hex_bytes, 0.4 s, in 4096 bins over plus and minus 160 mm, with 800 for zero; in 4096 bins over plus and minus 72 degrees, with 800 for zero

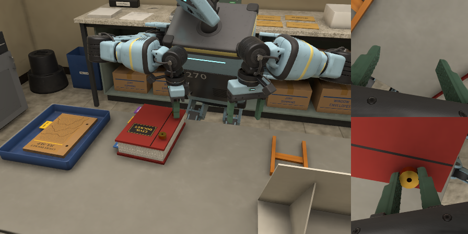R -2 548 903, 1 100 0, -13 0 99, 24. L 209 474 752, 0 100 1, -98 0 -20, 80. Base. Camera 632, 0 53 85, 100 1 0

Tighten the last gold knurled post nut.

8068008017F97FFD4FFFF800800800800800800458800800800
